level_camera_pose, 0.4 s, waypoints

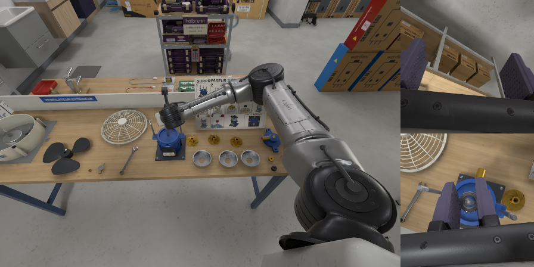R -155 554 529, -33 67 66, 90 0 44, 22. L -462 220 -50, 0 100 3, 88 -1 48, 94. Base. Head -62 52. Camera 809, 0 79 61, 100 0 0
R461639382467567566590500544022 L385555237500600503588499548094 B500500500 E500500

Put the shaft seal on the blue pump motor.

R459647382467567566589500545000 E501500
